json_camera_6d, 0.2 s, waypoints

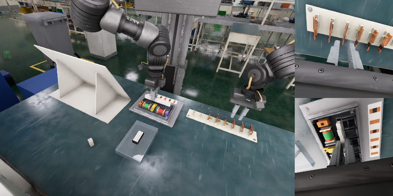R 31 -6 703, -3 78 62, 47 -54 70, 7. L 394 78 632, -3 78 62, -88 -31 35, 20. Base. Camera 502, 3 -78 -62
{"right": {"position": [0.031, -0.006, 0.703], "rotation": [-0.880, -0.314, 0.355, 0.473, -0.539, 0.697], "gripper": 0.007}, "left": {"position": [0.394, 0.078, 0.632], "rotation": [-0.468, 0.541, -0.699, -0.883, -0.313, 0.349], "gripper": 0.020}, "base": [0.000, 0.000, 0.000]}

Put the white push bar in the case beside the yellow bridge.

{"right": {"position": [0.030, 0.004, 0.713], "rotation": [-0.880, -0.303, 0.365, 0.474, -0.542, 0.694], "gripper": 0.000}, "left": {"position": [0.394, 0.078, 0.632], "rotation": [-0.468, 0.542, -0.698, -0.883, -0.312, 0.350], "gripper": 0.020}, "base": [0.000, 0.000, 0.000]}
